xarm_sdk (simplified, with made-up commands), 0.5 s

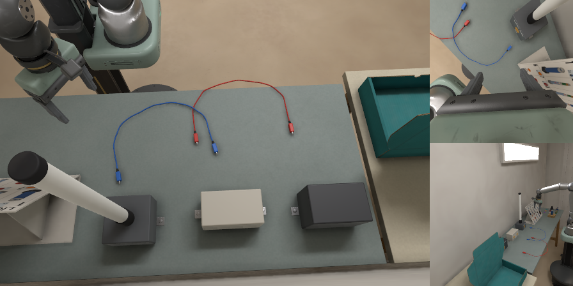R 27 -430 313, 5 -10 -99, -50 -86 6, 83. Base. Camera 306 -764 857, 1 38 -93, 100 -5 0
arm.set_servo_cartesian([26.6, -430.0, 312.8, 176.6, -5.5, -29.9])
arm.set_gripper_position(642)
base.move(0.0, 0.0, 0.0)

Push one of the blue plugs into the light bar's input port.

arm.set_servo_cartesian([39.2, -435.9, 257.3, 176.9, -13.6, -67.0])
arm.set_gripper_position(519)
